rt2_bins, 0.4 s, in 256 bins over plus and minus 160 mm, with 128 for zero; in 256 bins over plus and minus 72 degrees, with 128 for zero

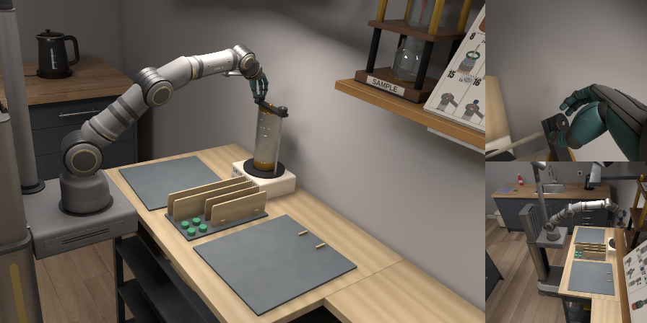R 696 59 1171, 27 0 -96, 84 49 23, 37, tips 13 14 104, 20 64 106, 5 64 105. Base. Camera -255 -1155 1663, 54 72 -44, 82 -56 8

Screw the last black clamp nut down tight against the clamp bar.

0 128 127 128 125 128 139 136 128 128 128 128 128 128 128 128 128 128 128 128
